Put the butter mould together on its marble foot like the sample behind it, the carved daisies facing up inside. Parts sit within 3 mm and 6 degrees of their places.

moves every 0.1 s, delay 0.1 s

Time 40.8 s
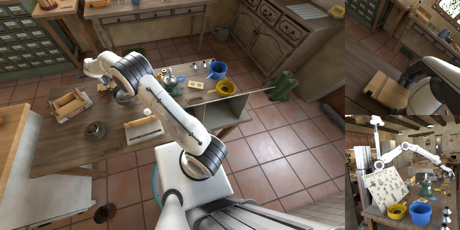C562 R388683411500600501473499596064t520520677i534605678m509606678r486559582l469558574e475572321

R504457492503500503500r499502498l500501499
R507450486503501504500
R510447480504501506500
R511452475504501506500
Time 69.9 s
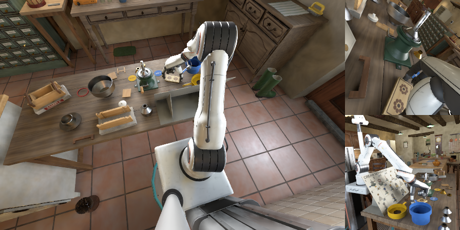C562 R502685427500600501402500520074t521501676i521629678m509562591r486558581l469558574e534562340

R490493501
R482483503t501517501m500501499r499502499
R484463500504499500500
R490447495507499500500
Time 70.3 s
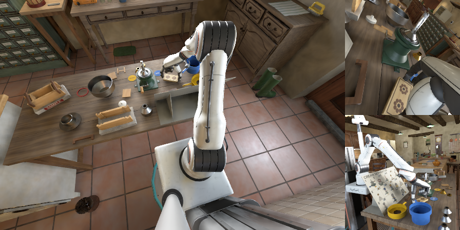C562 R497680427500600501402499520075t521501676i521629678m509564589r486560580l469559572e531558336

R493439490509500501500
R492439487509500501500
R490440485509500502500
R487442482509499502500
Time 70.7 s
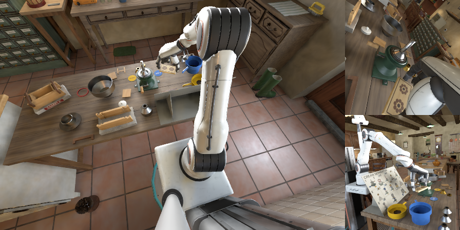C562 R493654424499599515402496519075t521501676i521629678m509564589r485561580l469559572e530543318

R482447476508499502500
R476455470507499503500
R468475462504498504500
R463492456501498505500
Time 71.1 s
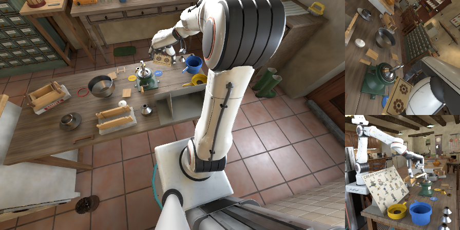C562 R484633414495596528402490517075t521501676i521629678m509564589r485561580l469559572e529535297

R460499453499498505500
R460499453498497505500
R460500453498496505500
R460500453498496504500
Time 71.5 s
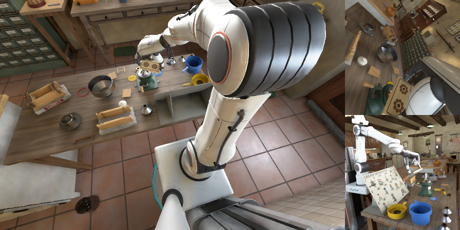C562 R465632393487595527402483514075t521501676i521629678m509564589r485561580l469559572e529532283

R461500454498495503500
R460500453498493503500
R460500454500491501500
R460500454502490500500
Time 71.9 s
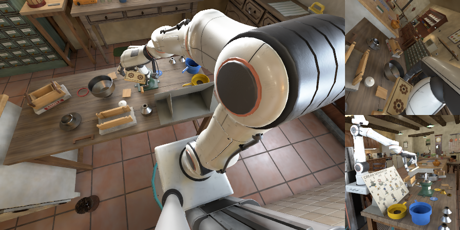C562 R448632373483595525402481506075t522501676i521629678m509564589r485561580l469559572e532531275

R459502453503488499500
R460507454504487497500
R463519458503487495500
R466531462502486494500
